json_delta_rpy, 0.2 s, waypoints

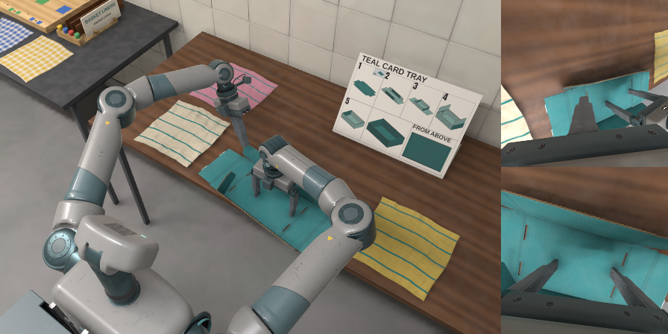R 619 -11 15, 1 0 -100, -1 -100 0, 128. L 722 180 99, -13 -40 -91, -10 -91 41, 0. Base. Camera -120 -497 1257, 51 39 -77, 58 -81 -4

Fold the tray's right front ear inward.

{"right": {"position": {"x": -1.6, "y": -1.3, "z": -10.0}, "rotation": {"roll": -0.1, "pitch": 0.7, "yaw": 0.3}}, "left": {"position": {"x": 52.7, "y": -1.3, "z": -14.2}, "rotation": {"roll": 0.5, "pitch": 0.5, "yaw": 0.4}}, "base": {"forward": -0.2, "left": 0.0, "turn_left": 0.0}}
